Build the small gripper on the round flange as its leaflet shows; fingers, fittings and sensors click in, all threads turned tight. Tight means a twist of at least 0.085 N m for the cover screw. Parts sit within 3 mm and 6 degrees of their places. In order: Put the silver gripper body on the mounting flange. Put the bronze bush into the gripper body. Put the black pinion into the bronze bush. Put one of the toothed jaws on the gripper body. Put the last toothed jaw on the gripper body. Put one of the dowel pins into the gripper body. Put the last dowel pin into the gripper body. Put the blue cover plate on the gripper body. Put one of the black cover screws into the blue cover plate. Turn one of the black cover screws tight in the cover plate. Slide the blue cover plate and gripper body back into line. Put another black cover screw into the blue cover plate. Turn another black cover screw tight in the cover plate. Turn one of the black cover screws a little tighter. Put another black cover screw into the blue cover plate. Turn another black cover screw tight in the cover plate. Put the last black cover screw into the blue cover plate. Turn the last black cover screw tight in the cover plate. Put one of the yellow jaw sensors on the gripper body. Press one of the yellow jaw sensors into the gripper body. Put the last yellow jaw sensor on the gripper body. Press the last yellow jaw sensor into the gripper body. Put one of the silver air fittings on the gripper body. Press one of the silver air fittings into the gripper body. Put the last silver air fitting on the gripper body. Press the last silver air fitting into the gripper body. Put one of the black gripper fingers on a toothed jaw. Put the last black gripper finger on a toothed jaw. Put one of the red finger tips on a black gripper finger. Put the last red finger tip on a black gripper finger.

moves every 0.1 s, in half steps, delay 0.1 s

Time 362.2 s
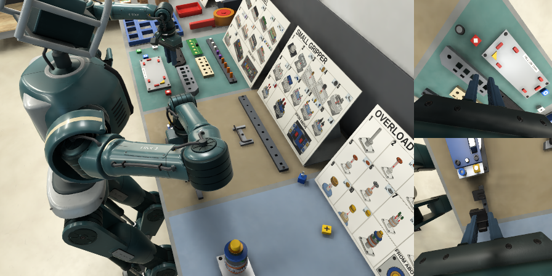C544 R470705447500600500596500528021e494629382 L447710581500600500427500569020e372650585

R464486607
R464494610
R464498610
R467502604
R474510579
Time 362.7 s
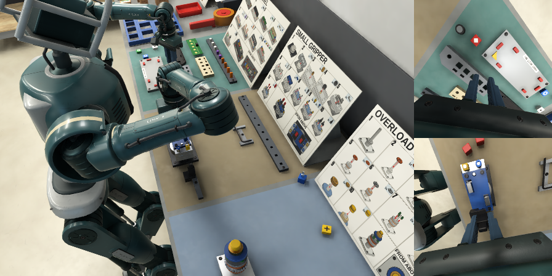C544 R460702476499600499596501528021e494628414 L447709581500600500427500568020e372650585

R484516551
R494512524
hold
hold
hold
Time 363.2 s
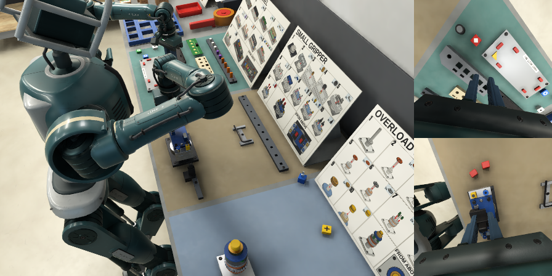C544 R457704485499600500596501528021e493630421 L447709581500600500427500568020e372650585

hold
R500500500
R501502499
R504502499500502500500
R504506499
R501510499500502500500
R500514500
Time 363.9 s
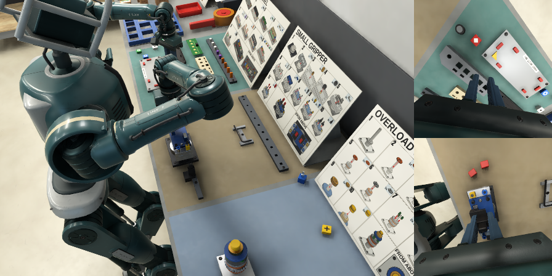C544 R458705485499600500596501527021e493631421 L447709581500600500427500568020e372650585

R500516500
R500512500
R500506500
hold
hold
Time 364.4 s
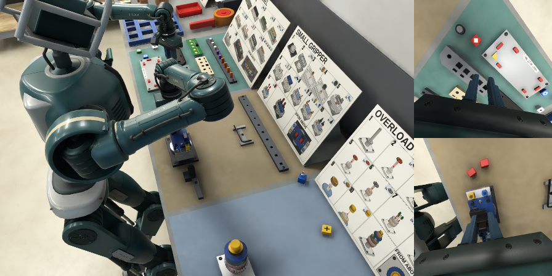C544 R458708485499600500596501527021e493632421 L447709581500600500427500568020e372650585

R500506500
R500514500
R500518500
R500524500e500506506
R500526500e498504507
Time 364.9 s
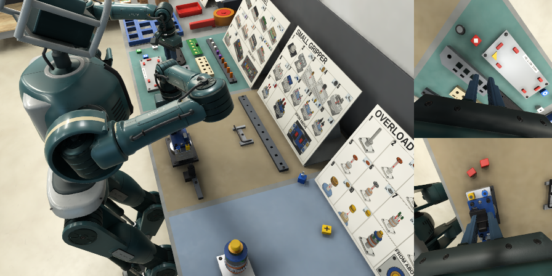C544 R458709485499600500596501527021e493632422 L447709581500600500427500568020e372650585

hold
hold
hold
R499510499
R499496499
R499494499
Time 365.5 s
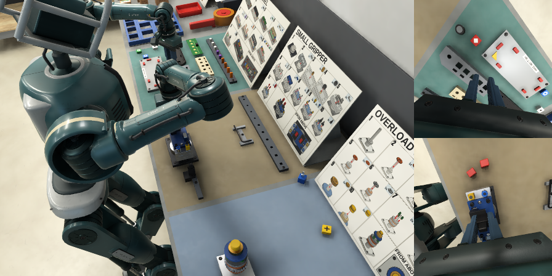C544 R458709485499600500596501527021e493632422 L447710581500600500427500568020e372651585

L500498500
hold
R500496500
hold
R500498503
R500502506
hold
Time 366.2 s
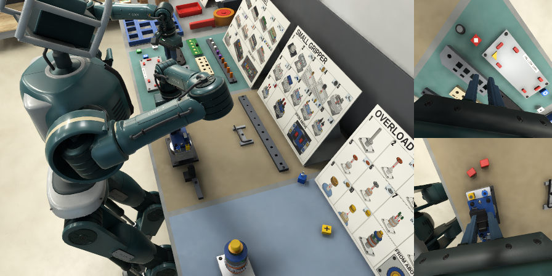C544 R458709486499600500596501527021e493632422 L447709581500600500427500568020e372650585

R500502500500500500510
R500500500500500500506
hold
hold
R500498500
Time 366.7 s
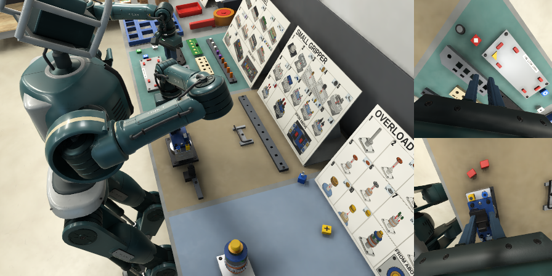C544 R457709486499600500596501527027e493632422 L447709581500600500427500568020e372650585

R500484500
R500468500
R500460500
R500458497500498500500
R502452493500492500500
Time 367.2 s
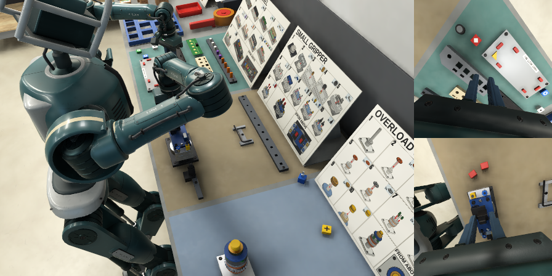C544 R457701486499600500596501528027e492628421 L447709581500600500427500568020e372650585

R505452485500482500500
R510468467500458500500
R516486449500436500500
R520502442500426500500
R521512439499424499500
